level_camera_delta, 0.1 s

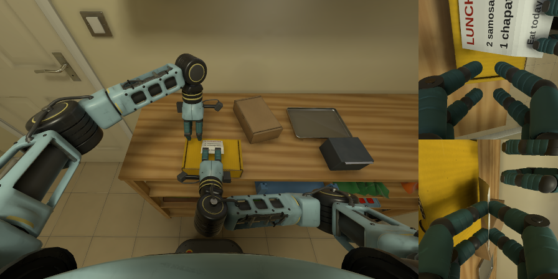R 8 468 277, 3 39 92, 1 -92 39, 0, tips 18 -5 131, 19 6 131, -19 6 130, -19 -5 130. L -51 460 348, -1 97 -24, -1 -24 -97, 13, tips 18 15 131, 19 -14 131, -19 -14 131, -19 14 131. Base. Head 0 54. Camera 1460, 0 82 58, 100 0 0

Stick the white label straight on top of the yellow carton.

R501515496500500500500t500511495i500480489m500484491r500514492 L556519499501501499501t500500500i500500500m500500500r500500500 B500500500
